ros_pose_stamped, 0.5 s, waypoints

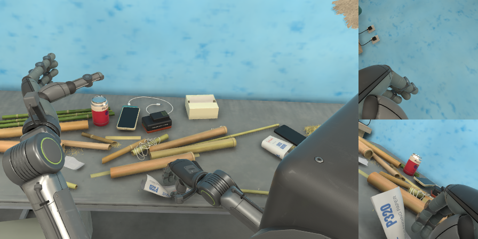R 614 -237 826, 39 -1 -92, 87 -32 38, 32, tips 18 32 147, 25 81 149, 5 82 149, -15 81 145, -33 84 130. L 702 3 1292, 24 -96 15, -97 -24 0, 114, tips 18 13 147, 25 -124 148, 5 -124 149, -15 -125 145, -33 -123 122. Camera 75 338 1641, 55 -61 -57, -71 -70 5
right_pose: {position: {x: 0.6144, y: -0.2367, z: 0.8260}, orientation: {x: 0.797, y: 0.570, z: 0.159, w: 0.123}}
right_gripper: {position: 0.0320}
right_thumb: {thumb_x: 0.0179, thumb_y: 0.0317, thumb_z: 0.1474}
right_index: {index_x: 0.0248, index_y: 0.0815, index_z: 0.1493}
right_middle: {middle_x: 0.0050, middle_y: 0.0815, middle_z: 0.1493}
right_ring: {ring_x: -0.0152, ring_y: 0.0815, ring_z: 0.1446}
right_little: {little_x: -0.0330, little_y: 0.0842, little_z: 0.1303}
left_pose: {position: {x: 0.7020, y: 0.0033, z: 1.2918}, orientation: {x: 0.514, y: -0.402, z: 0.598, w: 0.466}}
left_gripper: {position: 0.1142}
left_thumb: {thumb_x: 0.0179, thumb_y: 0.0126, thumb_z: 0.1470}
left_index: {index_x: 0.0251, index_y: -0.1241, index_z: 0.1484}
left_middle: {middle_x: 0.0047, middle_y: -0.1245, middle_z: 0.1491}
left_ring: {ring_x: -0.0149, ring_y: -0.1253, ring_z: 0.1447}
left_little: {little_x: -0.0334, little_y: -0.1230, little_z: 0.1224}

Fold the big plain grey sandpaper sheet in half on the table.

right_pose: {position: {x: 0.6117, y: -0.2380, z: 0.8378}, orientation: {x: 0.817, y: 0.562, z: 0.114, w: 0.060}}
right_gripper: {position: 0.0441}
right_thumb: {thumb_x: 0.0170, thumb_y: 0.0198, thumb_z: 0.1493}
right_middle: {middle_x: 0.0050, middle_y: 0.0816, middle_z: 0.1493}
right_ring: {ring_x: -0.0152, ring_y: 0.0815, ring_z: 0.1445}
right_little: {little_x: -0.0330, little_y: 0.0844, little_z: 0.1303}
left_pose: {position: {x: 0.7030, y: 0.0031, z: 1.2911}, orientation: {x: 0.514, y: -0.402, z: 0.598, w: 0.466}}
